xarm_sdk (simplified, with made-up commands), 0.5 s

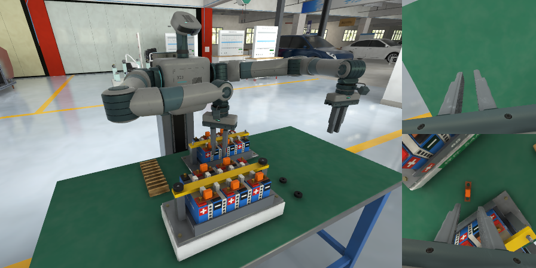R 515 -72 124, -1 0 -100, -79 -61 0, 34. L 699 422 178, 0 0 -100, -27 -96 0, 21. Base. Camera 1095 -490 538, -79 45 -42, 50 86 -2
right.set_servo_cartesian([515.2, -72.2, 123.7, 179.8, 0.2, -52.5])
right.set_gripper_position(225)
left.set_servo_cartesian([699.1, 422.2, 178.0, -180.0, 0.0, -16.0])
left.set_gripper_position(141)
base.move(0.0, 0.0, 0.0)

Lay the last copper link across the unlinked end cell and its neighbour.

right.set_servo_cartesian([527.3, -83.1, 64.2, 179.8, -0.2, -45.3])
left.set_servo_cartesian([699.0, 422.2, 177.9, -179.9, 0.1, -16.0])
left.set_gripper_position(145)
base.move(0.0, -0.1, 0.0)
